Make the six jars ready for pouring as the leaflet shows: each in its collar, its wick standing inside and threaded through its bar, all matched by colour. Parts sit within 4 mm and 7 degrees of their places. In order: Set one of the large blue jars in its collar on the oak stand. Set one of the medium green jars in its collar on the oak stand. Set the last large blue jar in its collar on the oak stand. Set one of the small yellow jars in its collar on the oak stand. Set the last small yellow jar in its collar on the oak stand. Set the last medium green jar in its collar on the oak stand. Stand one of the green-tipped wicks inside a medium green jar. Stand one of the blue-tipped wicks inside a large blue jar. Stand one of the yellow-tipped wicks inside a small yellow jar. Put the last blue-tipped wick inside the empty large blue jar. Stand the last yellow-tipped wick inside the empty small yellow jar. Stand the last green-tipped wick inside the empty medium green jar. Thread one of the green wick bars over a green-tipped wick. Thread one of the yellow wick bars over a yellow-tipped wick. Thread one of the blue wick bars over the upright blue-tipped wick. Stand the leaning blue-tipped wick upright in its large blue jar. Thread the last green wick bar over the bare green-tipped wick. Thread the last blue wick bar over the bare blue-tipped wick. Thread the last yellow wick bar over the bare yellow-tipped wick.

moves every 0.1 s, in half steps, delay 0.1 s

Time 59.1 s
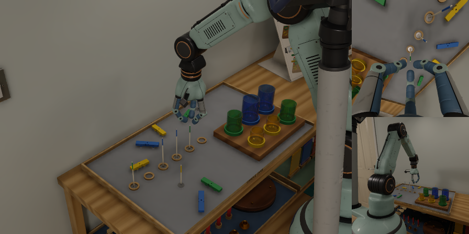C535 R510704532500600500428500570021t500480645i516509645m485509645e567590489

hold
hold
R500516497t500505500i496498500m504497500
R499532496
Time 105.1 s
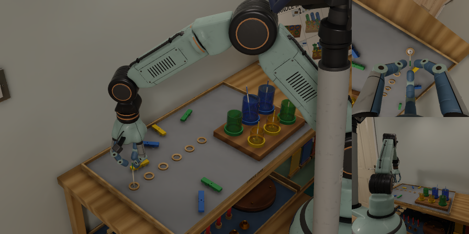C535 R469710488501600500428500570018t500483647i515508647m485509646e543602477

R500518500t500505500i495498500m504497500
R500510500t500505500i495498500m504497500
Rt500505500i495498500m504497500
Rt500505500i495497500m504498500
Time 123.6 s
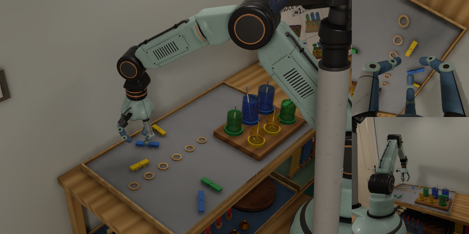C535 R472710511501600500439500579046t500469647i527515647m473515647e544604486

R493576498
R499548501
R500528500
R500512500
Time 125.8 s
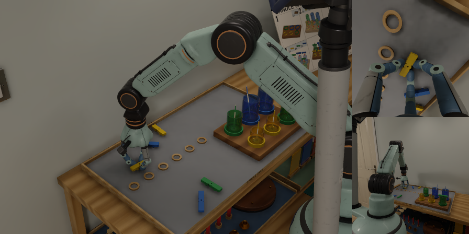C535 R470731511500600500440500580020t500478647i511507647m485509646e536614489

Ri499498499m505497499
Rt500504499m500498500
R500496500i500496499
R503476500i500496499
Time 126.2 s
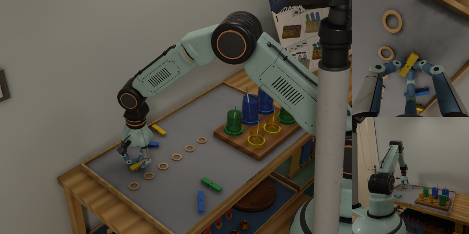C535 R470731511500600500440500580015t500479646i510508646m489508646e536614489

R504452502
R514424503499498499500
R527404511499496499500
R548400518500496500500t500504498i501497499m499497499
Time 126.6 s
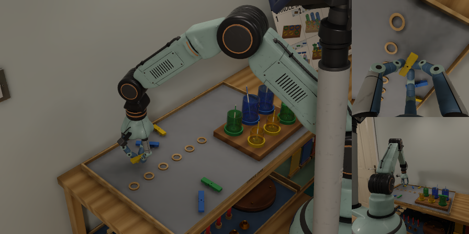C535 R472721511500600500440500580016t500479647i510507646m489508646e540609487

R570406525500496500500
R591428532499496499500
R604448540500496497500
R613470542500496497500i498498499m502498499
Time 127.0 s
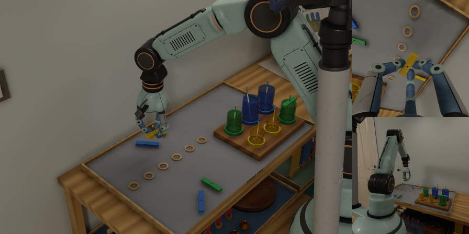C535 R486701516499600500437500578016t500478647i511507645m489507645e555595486

R618486543501496499500
R618496543501494499500
R618500543
R618502543500496497500
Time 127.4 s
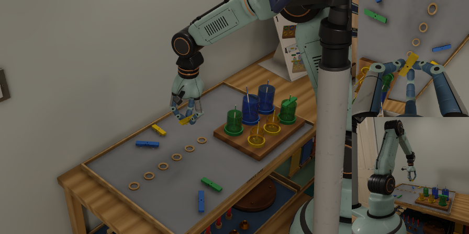C535 R511697525499600500435499576015t500479646i510507645m489507645e571586484

R619500545500496497500
R619500545500496497500
R620502546500494497500
R619502545
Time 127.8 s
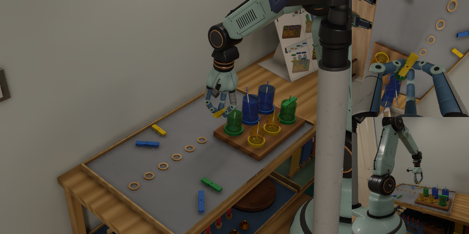C535 R536697535499600500432500574015t500479646i510507645m489507645e582582481

R619502545500496497500
R618506543501496499500
R611508541501496499500
R591512535500496497500
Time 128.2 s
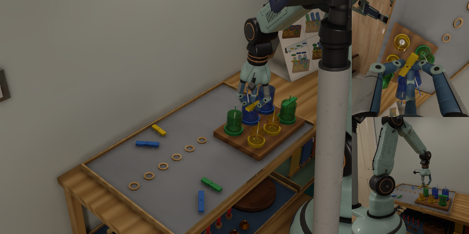C535 R562697544499600500430499571015t500479646i510507645m489507645e588581481

R566514526i499496499m501498500
R539514515
R520514506
R508508503i498498499
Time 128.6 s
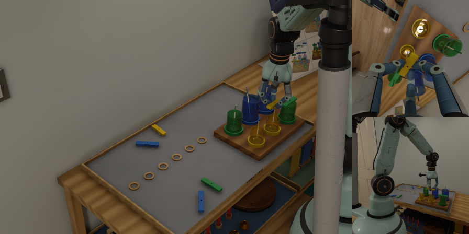C535 R576700549499600499429500570015t500479647i510507645m489507646e590581484

hold
R499500501501500499500
hold
R500500500
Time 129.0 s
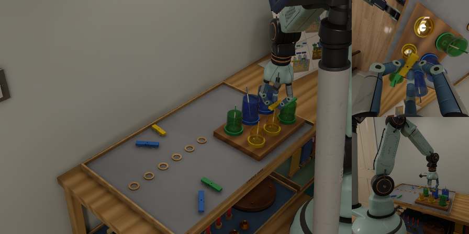C535 R577701550500600500429500570015t500479646i510507645m489507646e590582485

hold
hold
R500510500500496500500
R501520501500494500500
R500524503500496500500
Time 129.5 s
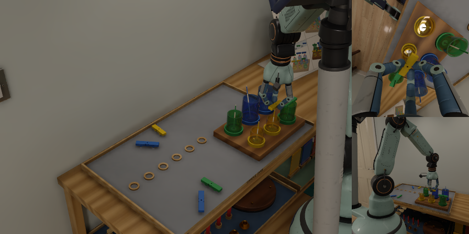C535 R577702550500600500428500569015t500479646i510507645m489507646e590582485

R500522500500498500500
R499520499
R500520500
R500520500
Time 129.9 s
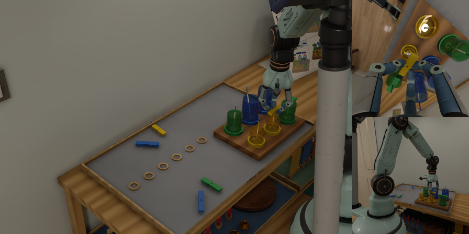C535 R577707550500600500426500568015t500479646i510507645m489507646e589583489

R500520500
R500518500
R500518500i500497499
hold
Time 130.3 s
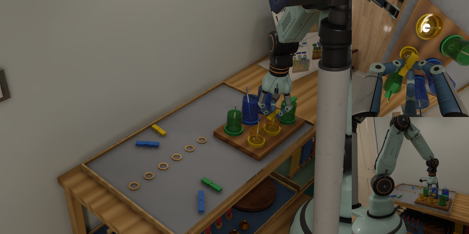C535 R578711550500600500426500568015t500479646i510507645m489507646e588584492

R500504500
hold
hold
Rt500503499m501499499
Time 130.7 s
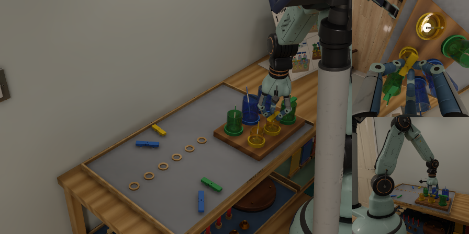C535 R577713550500600500426500568015t500479646i510507645m490507646e588585493

Rt500501500i500499500
Rt500499500i501501500m499500500
Rt500497500i503502500m497501500
Rt500495499i505503500m495503500
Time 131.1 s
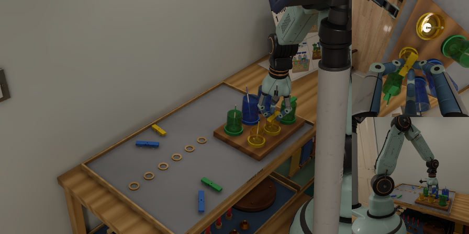C535 R577712550500600500426500568017t500477647i511508645m489508645e588585493

Rt500487500i514507501m485508501
Rt500491500i513507501m486507501
Rt500497500i510505501
Rt500502500i505502501
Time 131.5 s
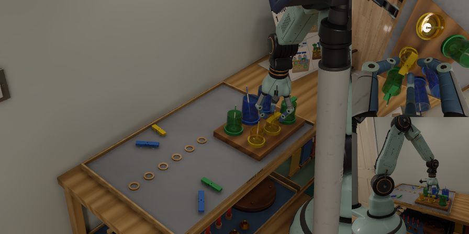C535 R577712550500600500426500568043t500467647i523514646m476514646e588585493

hold
Ri502500500
R500498500
R500492500
R500472500
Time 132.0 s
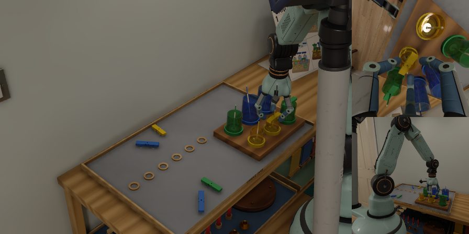C535 R577712550500600500426500568046t500469647i527515647m474516646e588585493

R496450496
R477440470500494500500
R454442439500488500500
R435462416500484500500
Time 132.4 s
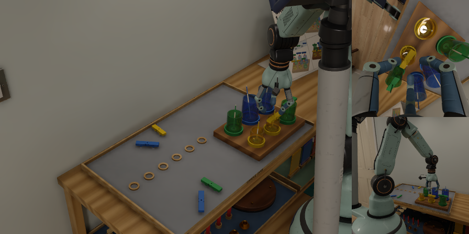C535 R576703548500600500425500566046t500469647i527515646m474516646e589581485

R424484404499480501500
R420498400497478500500
R420502400497476500500
R421502399499476501500
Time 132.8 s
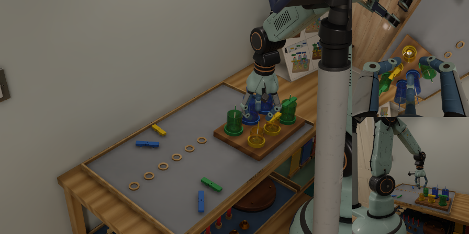C535 R560698528501600501417500555046t500469647i527515646m474516646e592578470

R418502396497476503500
R420500397497478503500
R421502399497478503500
R420504397497476503500
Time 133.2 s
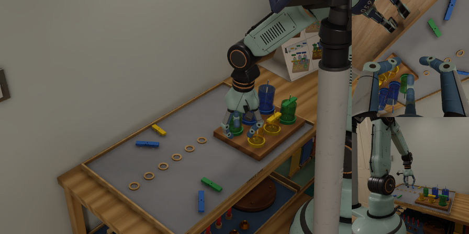C535 R543698506501600501409500540046t500469647i527515646m474516646e595577467

R421510399496476501500
R422528403496478501500
R428548409497478503500
R440576422499476501500
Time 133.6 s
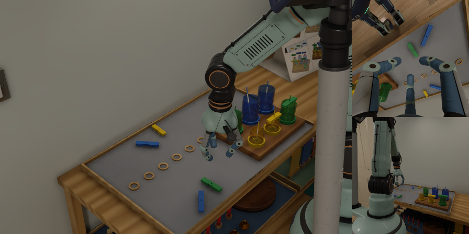C535 R526700485501600501403501524046t500469647i527515646m474516646e588578469

R454594442499478501500
R473590465496482501500
R486572483497486503500
R497546494499492501500
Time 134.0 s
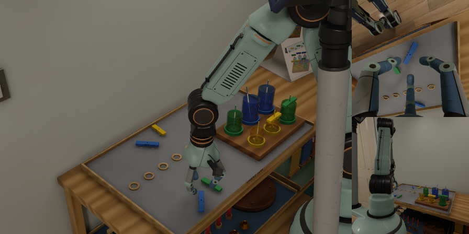C535 R516718472501600500400501509046t500469647i527515646m474516646e567585471

R500526497499494501500
R499512499
hold
hold
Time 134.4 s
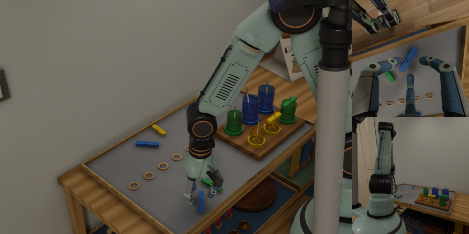C535 R516725471500600500400500504046t500469647i527515646m474516646e561588472

hold
hold
R503510500t500505500i496498500m504498500
R504520502
R503522503500502500500t500505500i496498500m504498500
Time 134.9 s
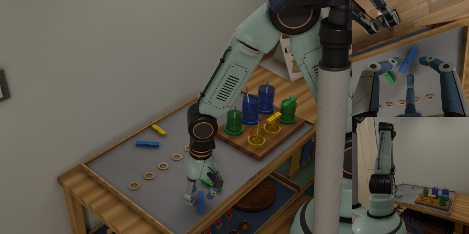C535 R516726471500600500400500504042t500472647i525514646m475515646e561588472

R501518501t500505500i496498500m504497500
R500516500t500505500i496498500m504497500
R500512500t500505500i496498500m504497500
R500506500t500505500i496498500m504498500
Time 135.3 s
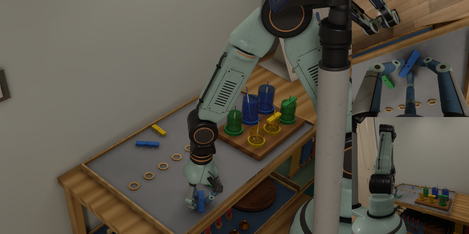C535 R516730472500600500400500505030t500478647i521512646m480512646e557590473

Rt500505500i496498500m504498500
R500500500t500503500i496497500m504498500
Rt500499500i496497500m500499500
Ri495497500m499500500
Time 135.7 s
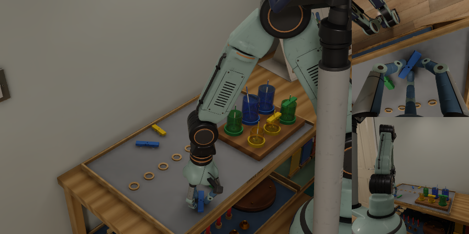C535 R516731472500600500400500505023t500481647i517511647m484510647e557591473

Ri495496500
Rt500503499i499498499m502499499
Rt500506498i497497498m505496498
Ri498498498
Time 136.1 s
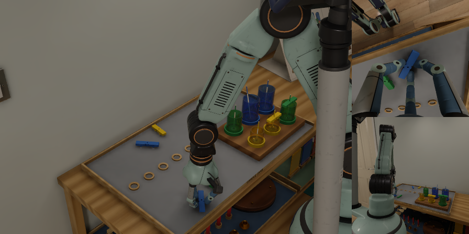C535 R516731472500600500400500505021t500480647i513508647m483510647e557591473

hold
Rm501497499
Ri499497499
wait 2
R500476500
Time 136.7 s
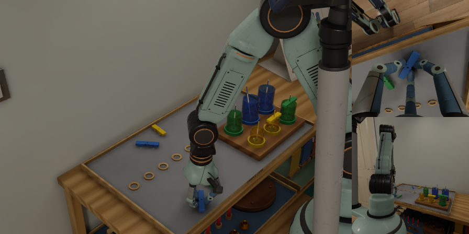C535 R516731472500600500400500505019t500480647i513508646m486509646e557591473

R503448503
R505418509500506500500
R509400519500514500500i500497499m500497500
R517390533501516499500
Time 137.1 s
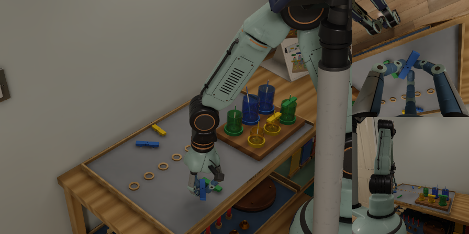C535 R517717473500600500400500508019t500480647i513508646m486509646e566586472

R527392549501518499500
R538408569499520499500
R547424588499518499500
R555450602501518499500
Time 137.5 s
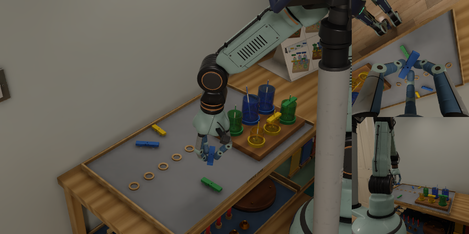C535 R524696485499600499402500521019t500480647i513508646m485509646e587578469

R559472609503518497500
R560488614503520497500
R562496615501520499500
R560500614501518499500
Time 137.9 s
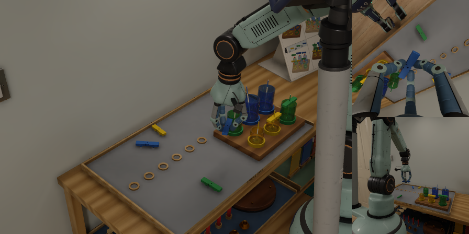C535 R536690508499600499406500535019t500480647i513508646m485509646e595577467

R563502616503518497500
R562502615503518497500
R563502614503518497500
R564502615503520497500
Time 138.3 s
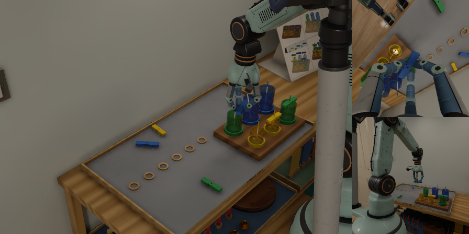C535 R549690532499600499412500547019t500480647i513508646m485509646e590578472

R563502616501520499500
R562502615501518499500
R563502616503518497500
R562504615503518497500
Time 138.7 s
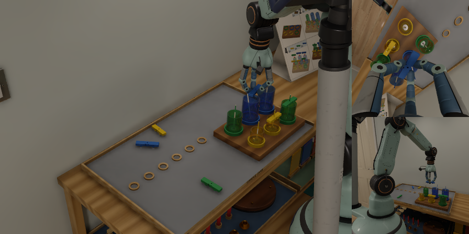C535 R562690557499600499419500559019t500480647i513508646m485509646e587582485

R560506608501518499500
R550506588501514499500
R536508565501510499500
R523508542503508500500
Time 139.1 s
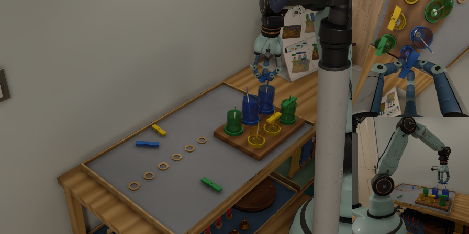C535 R574691578500600499426501568019t500480647i513508646m485509646e587588500

R511508523
R505504509
R503502503501500499500
hold
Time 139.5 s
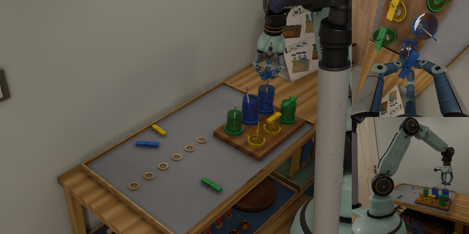C535 R576692582499600500428500569019t500480647i513508646m485509646e588591505

hold
hold
R499510499500504500500
R497520497
R499524499500504500500
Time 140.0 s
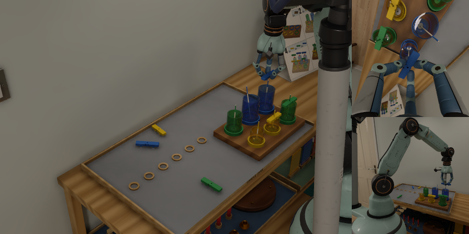C535 R576693582500600500429500570019t500480647i513508646m485509646e588591505

R500522500
R500520500500500500500
R500520500
R500520500
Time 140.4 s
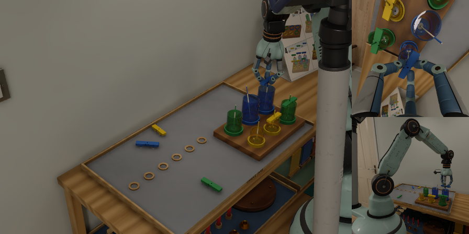C535 R576698582500600500430500571019t500480647i513508646m485509646e587592507

R500520500
R500520500
R500518500
R500510500
